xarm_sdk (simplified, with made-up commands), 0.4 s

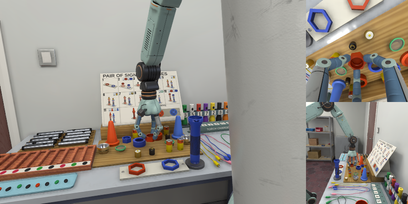R 499 8 80, 1 -1 -100, 96 28 0, 34, tips 0 -25 146, 21 13 145, -22 12 146. Base. Camera -134 303 351, 88 -43 -19, -45 -89 -3
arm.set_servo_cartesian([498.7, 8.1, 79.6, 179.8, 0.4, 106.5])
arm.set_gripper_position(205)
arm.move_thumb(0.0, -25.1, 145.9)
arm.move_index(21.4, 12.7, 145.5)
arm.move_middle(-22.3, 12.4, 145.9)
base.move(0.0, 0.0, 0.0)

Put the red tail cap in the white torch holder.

arm.set_servo_cartesian([438.8, 68.2, 84.1, 179.8, 0.2, 95.5])
arm.set_gripper_position(116)
arm.move_thumb(0.0, -10.5, 139.9)
arm.move_index(3.6, 1.8, 136.6)
arm.move_middle(-2.4, 1.5, 135.8)
base.move(0.1, 0.0, 0.0)
